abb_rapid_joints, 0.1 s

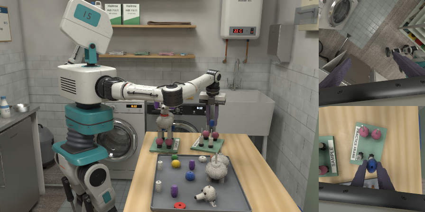R joints 91 76 -80 82 -88 91 -21, 481 -505 158, 15 8 -99, 46 -89 0, 29. L joints 153 -6 113 74 27 99 120, 350 476 437, 0 0 -100, 0 -100 0, 128. Torso joints 392. Base. Camera -689 -1346 621, 66 71 -25, 73 -68 1
T_ROB_R: MoveAbsJ [90.6,75.6,-80.5,82.0,-87.9,90.9,-20.9], vmax, fine, tool0;
T_ROB_R: g_MoveTo 28.6;
T_ROB_L: MoveAbsJ [153.4,-6.1,112.5,74.3,27.1,99.1,119.9], vmax, fine, tool0;
T_ROB_L: g_MoveTo 128.0;
Set_torso [392.0];
Set_base [0.0,0.0,0.0];

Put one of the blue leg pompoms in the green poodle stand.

T_ROB_R: MoveAbsJ [90.2,75.5,-80.5,81.8,-87.4,90.1,-21.8], vmax, fine, tool0;
T_ROB_R: g_MoveTo 25.1;
Set_base [-0.2,0.0,0.0];
